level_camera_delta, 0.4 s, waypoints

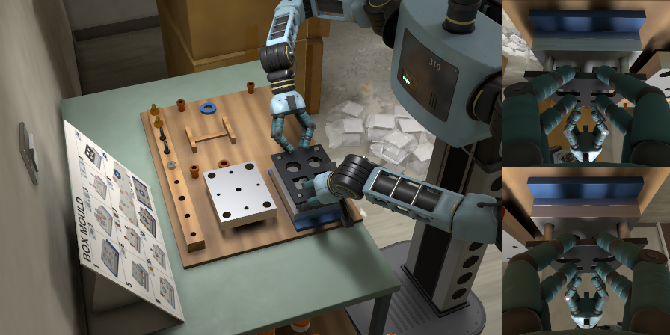R 78 932 1076, 19 78 -59, 95 0 30, 20, tips 18 -18 131, 19 18 132, -19 19 131, -19 -19 131. L 129 934 913, -18 78 59, -96 0 -29, 21, tips 19 18 131, 19 -19 131, -19 -19 131, -19 18 131. Base. Camera 1037, -2 68 73, 100 4 0

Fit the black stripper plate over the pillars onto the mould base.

R504524492497500499508t498496501i500506501m500501499r500500500 L498522510503500500504t498502501i500497501m500500500r500500500 B500500500
